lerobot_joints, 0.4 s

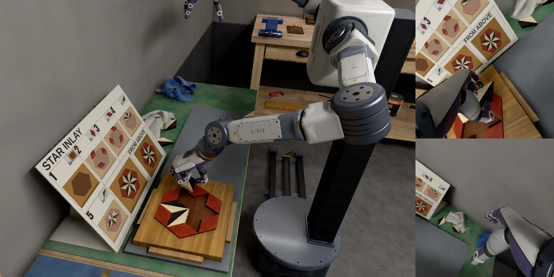R joints 112 9 -80 93 -105 98 -99, 516 70 444, 0 0 -100, 100 0 0, 96, tips 15 -12 123, 21 106 124, 4 106 125, -13 107 122, -28 104 102. L joints 34 87 -62 104 61 -34 29, 466 480 66, -7 4 -100, -100 4 7, 24, tips 17 -20 107, 16 -73 108, 7 -45 63, -10 -43 57, -22 -41 52. Torso joints 789. Camera 305 1139 711, 13 -80 -58, -98 -19 4
{"right_j1.pos": 111.6, "right_j2.pos": 8.5, "right_j3.pos": -79.5, "right_j4.pos": 92.5, "right_j5.pos": -105.0, "right_j6.pos": 98.5, "right_j7.pos": -98.5, "right_grip.pos": 100, "right_thumb_x.pos": 14.9, "right_thumb_y.pos": -11.9, "right_thumb_z.pos": 123.1, "right_index_x.pos": 21.1, "right_index_y.pos": 105.6, "right_index_z.pos": 124.2, "right_middle_x.pos": 3.9, "right_middle_y.pos": 106.2, "right_middle_z.pos": 125.3, "right_ring_x.pos": -12.6, "right_ring_y.pos": 106.7, "right_ring_z.pos": 121.6, "right_little_x.pos": -28.1, "right_little_y.pos": 104.4, "right_little_z.pos": 102.2, "left_j1.pos": 34.5, "left_j2.pos": 86.7, "left_j3.pos": -62.0, "left_j4.pos": 103.9, "left_j5.pos": 61.0, "left_j6.pos": -34.4, "left_j7.pos": 28.6, "left_grip.pos": 25, "left_thumb_x.pos": 16.7, "left_thumb_y.pos": -20.0, "left_thumb_z.pos": 106.9, "left_index_x.pos": 16.5, "left_index_y.pos": -72.7, "left_index_z.pos": 108.0, "left_middle_x.pos": 6.6, "left_middle_y.pos": -44.6, "left_middle_z.pos": 63.5, "left_ring_x.pos": -9.7, "left_ring_y.pos": -43.3, "left_ring_z.pos": 56.5, "left_little_x.pos": -22.0, "left_little_y.pos": -41.4, "left_little_z.pos": 51.6, "t1.pos": 789.2}

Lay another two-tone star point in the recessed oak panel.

{"right_j1.pos": 111.6, "right_j2.pos": 8.6, "right_j3.pos": -79.5, "right_j4.pos": 92.6, "right_j5.pos": -105.0, "right_j6.pos": 98.5, "right_j7.pos": -98.5, "right_grip.pos": 100, "right_thumb_x.pos": 14.9, "right_thumb_y.pos": -11.9, "right_thumb_z.pos": 123.1, "right_index_x.pos": 21.1, "right_index_y.pos": 105.6, "right_index_z.pos": 124.3, "right_middle_x.pos": 3.9, "right_middle_y.pos": 106.2, "right_middle_z.pos": 125.3, "right_ring_x.pos": -12.6, "right_ring_y.pos": 106.7, "right_ring_z.pos": 121.6, "right_little_x.pos": -28.1, "right_little_y.pos": 104.3, "right_little_z.pos": 102.2, "left_j1.pos": 33.6, "left_j2.pos": 86.6, "left_j3.pos": -62.2, "left_j4.pos": 97.4, "left_j5.pos": 66.9, "left_j6.pos": -31.6, "left_j7.pos": 22.1, "left_grip.pos": 9, "left_thumb_x.pos": 17.0, "left_thumb_y.pos": -31.0, "left_thumb_z.pos": 103.8, "left_index_x.pos": 17.9, "left_index_y.pos": -62.2, "left_index_z.pos": 104.3, "left_middle_x.pos": 6.6, "left_middle_y.pos": -44.8, "left_middle_z.pos": 64.0, "left_ring_x.pos": -9.9, "left_ring_y.pos": -43.2, "left_ring_z.pos": 56.6, "left_little_x.pos": -21.7, "left_little_y.pos": -41.4, "left_little_z.pos": 51.7, "t1.pos": 789.2}
